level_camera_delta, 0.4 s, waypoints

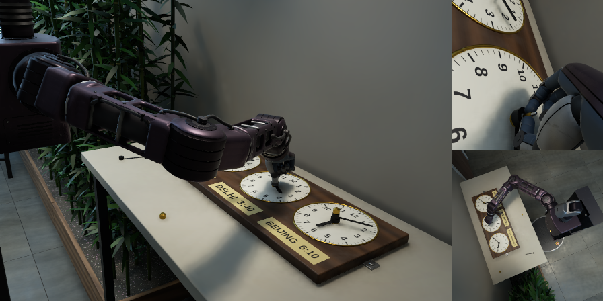R 139 444 935, 16 99 0, 26 -5 96, 0, tips 14 32 87, 16 47 88, 5 37 57, -8 34 51, -18 33 46. Base. Camera 474, 1 36 93, 100 -3 0

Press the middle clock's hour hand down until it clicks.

R499516498499500501501t501500502i499502502m500501499r500501498l500501499 B500500500
